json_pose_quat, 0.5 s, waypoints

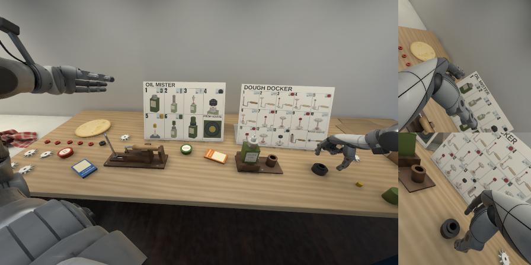R 735 -187 64, -1 1 -100, 66 75 0, 44, tips 12 9 134, 16 93 135, 7 47 80, -11 43 71. L 378 546 357, 91 -32 -25, -24 -92 32, 104, tips 9 10 133, 25 -112 135, 6 -113 135, -11 -113 131. Base. Camera 129 46 491, 69 42 -59, 52 -86 0
{"right": {"position": [0.735, -0.187, 0.064], "rotation": [0.007, -0.353, -0.935, -0.003], "gripper": 0.044, "thumb": [0.012, 0.009, 0.134], "index": [0.016, 0.093, 0.135], "middle": [0.007, 0.047, 0.080], "ring": [-0.011, 0.043, 0.071]}, "left": {"position": [0.378, 0.546, 0.357], "rotation": [0.203, 0.789, -0.002, 0.580], "gripper": 0.104, "thumb": [0.009, 0.010, 0.133], "index": [0.025, -0.112, 0.135], "middle": [0.006, -0.113, 0.135], "ring": [-0.011, -0.113, 0.131]}, "base": [0.000, 0.000, 0.000]}

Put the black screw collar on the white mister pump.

{"right": {"position": [0.737, -0.191, 0.061], "rotation": [0.001, -0.353, -0.936, -0.001], "thumb": [0.012, 0.010, 0.134], "index": [0.016, 0.091, 0.135], "ring": [-0.011, 0.044, 0.071]}, "left": {"position": [0.377, 0.546, 0.357], "rotation": [0.203, 0.789, -0.003, 0.580]}, "base": [0.000, 0.001, 0.000]}
